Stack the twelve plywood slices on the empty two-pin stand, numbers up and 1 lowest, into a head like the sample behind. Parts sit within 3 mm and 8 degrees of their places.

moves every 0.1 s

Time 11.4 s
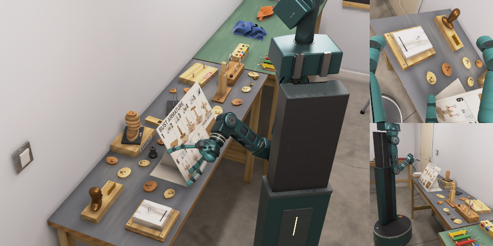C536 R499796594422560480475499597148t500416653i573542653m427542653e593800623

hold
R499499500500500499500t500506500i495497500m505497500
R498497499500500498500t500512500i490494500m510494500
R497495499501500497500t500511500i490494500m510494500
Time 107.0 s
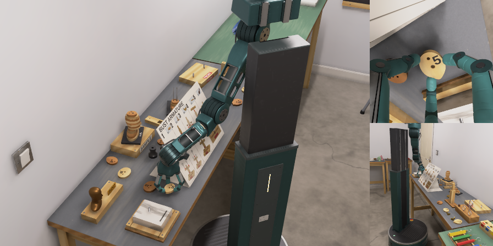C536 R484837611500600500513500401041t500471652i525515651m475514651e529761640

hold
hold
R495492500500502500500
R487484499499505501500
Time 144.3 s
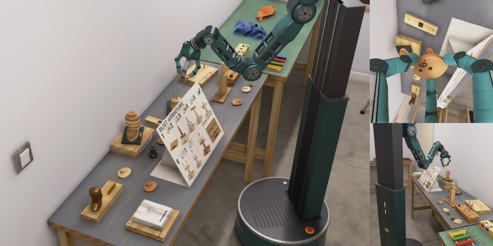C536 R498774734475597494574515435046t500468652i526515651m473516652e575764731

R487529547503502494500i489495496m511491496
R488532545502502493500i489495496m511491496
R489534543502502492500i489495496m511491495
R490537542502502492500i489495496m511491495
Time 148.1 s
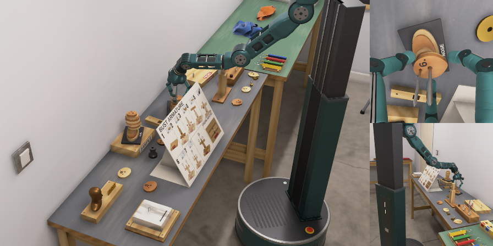C536 R490829772500600500573500431060t500462652i533519652m467519652e565756747

R500492500
R500481500
R500468500
R501458501t500496500i503502500m497502500
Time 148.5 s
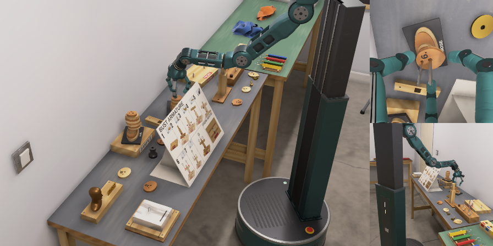C536 R490820772500600500573500431061t500461652i534519652m467519652e567757747

R503452502500501502500t500493500i506503500m494503500
R508453505501502504500
R515467511503504509500
R522484518505507513500
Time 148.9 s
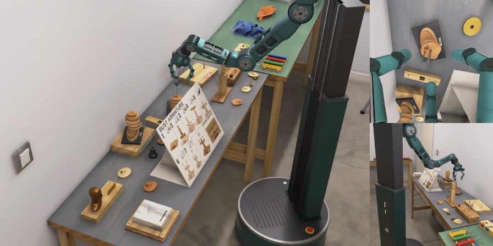C536 R494803775490600503569509429073t500455652i539522652m462522652e572762746

R526499522505509515500
R527506525505509516500
R527513528506509515500
R526518530506510514500
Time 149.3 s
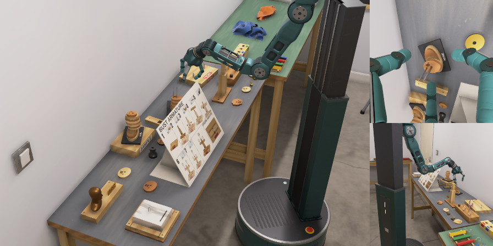C536 R504806786470595513556528422073t500455652i539522652m461522652e590772745

R523521530505510512500
R521520529503510509500
R515516522502508505500
R509511515501505503500
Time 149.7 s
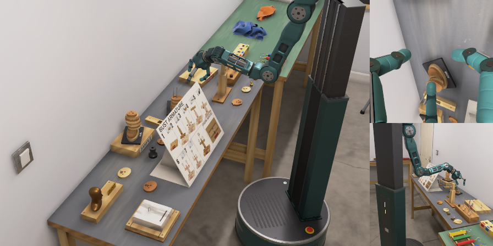C536 R511813796461590521542537417073t500455652i539523652m461522652e601776744

R504506507
hold
hold
B500500499
B504500492
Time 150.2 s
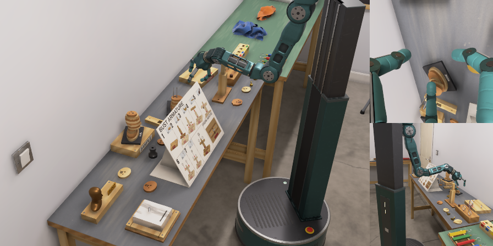C536 R512814798461590521541537417073t500455652i539523652m461522652e602776745

B510500479
R500500501500501500500 B517499464
B523499451
B529499440
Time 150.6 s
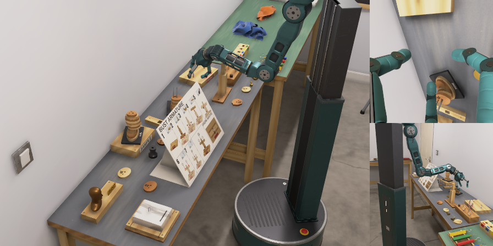C536 R513814809463590525532538413073t500455652i539523652m461522652e596776747

B533498432
R500501501 B535498425
B536498423
B535498426
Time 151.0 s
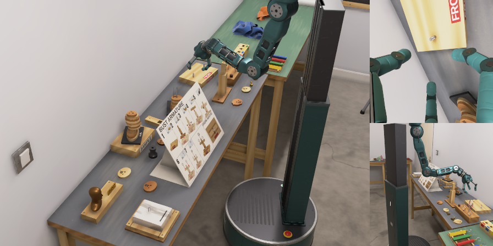C536 R515814833469590532513537408073t500455652i539523652m461522652e585776756

B533498429
B529498437
R500499500 B524499449
B518499463
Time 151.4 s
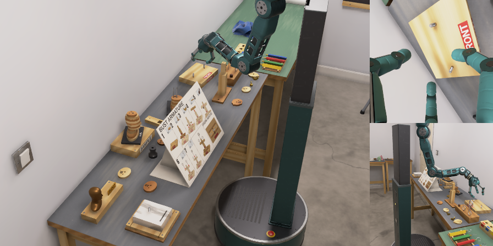C536 R522814854476590537496537407073t500455652i539523652m461522652e577776765

B511499477
R501499498
R500499498
hold
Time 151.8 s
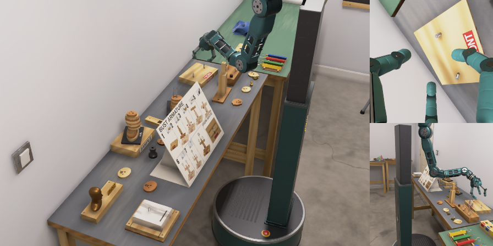C536 R524814858477590538493537407073t500455652i539523652m461522652e575776767

hold
hold
hold
R503492500500501500500 B500500500
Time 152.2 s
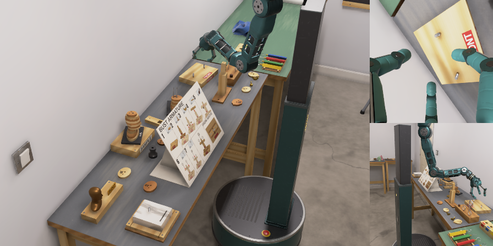C536 R524814858477590538493537408073t500455652i539523652m461522652e575776767

R508483498499503501500
R519477497498508502500
R529477496498513502500
R536480495497516503500
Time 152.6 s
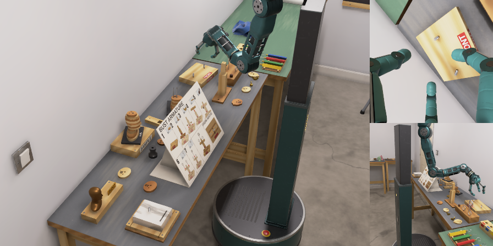C536 R531806857479590539482535408073t500455652i539523652m461522652e576777766

R539485495497517503500
R540490495497518503500
R541494495497519503500
R541497495496519503500
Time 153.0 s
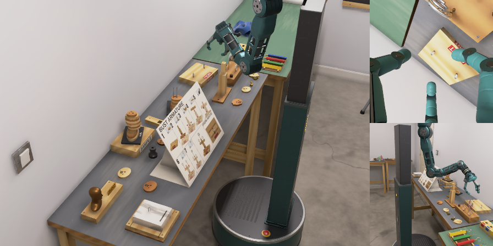C536 R548801855484591539458530414073t500455652i539523652m461522652e580778764

R540498495496518504500
R539500496496518503500
R539502497496518503500
R538504497496518503500
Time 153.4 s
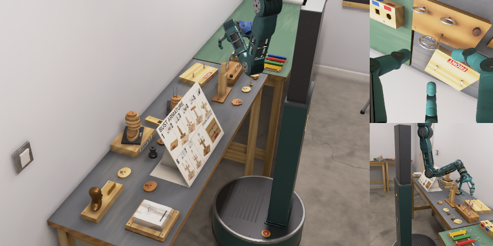C536 R564801853489592538436523427073t500455652i539523652m461522652e583778763

R537506497496518504500
R536508498495517503500
R535510499495517503500
R533511500494517503500
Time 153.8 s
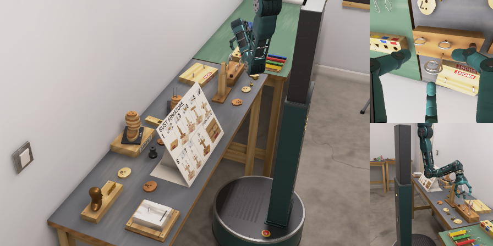C536 R580804852493594534419514444073t500455652i539523652m461522652e585778764

R532514501493518503500
R529516502492517503500
R527518503492516502500
R523521505491516502500
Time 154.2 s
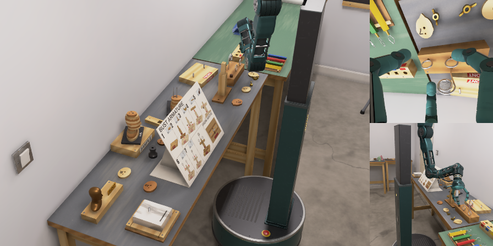C536 R592811853496597525407505464073t500455652i539523652m461522652e586777770

R520525506490516501500
R516529508489516501500
R511532510489515500500
R506533512490513499500
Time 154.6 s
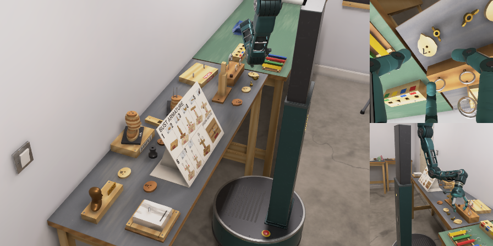C536 R599823856498599511401500486073t500455652i539523652m461522652e587773782

R501531511491511499500
R499525508493508499500
R498517505496505499500
R498509502498502500500
